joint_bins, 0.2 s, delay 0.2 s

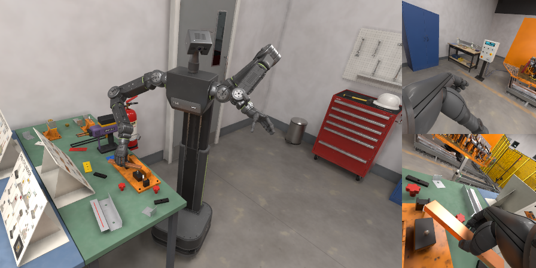R joints 24 63 -61 115 24 -43 53, 429 -225 117, -2 8 -100, 97 25 0, 21, tips 14 23 105, 18 56 105, 3 56 105, -10 55 102, -23 53 92. L joints 12 142 -19 141 -114 77 12, 365 483 514, 69 38 -61, 49 -87 2, 81, tips 13 10 103, 18 -89 104, 3 -89 105, -11 -90 102, -24 -88 86. Torso joints 930. Base. Camera 1385 538 1009, -83 -28 -49, -37 92 10

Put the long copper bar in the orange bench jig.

106 119 127 145 92 89 171 18 127 128 128 128 128 128 128 128 128 128 128 128 128 128 128 128 128 128 128 128 128 128 255 128 128 128 128 128 128 128 128 128 128 128 128 128 128 128 128 128 128 128
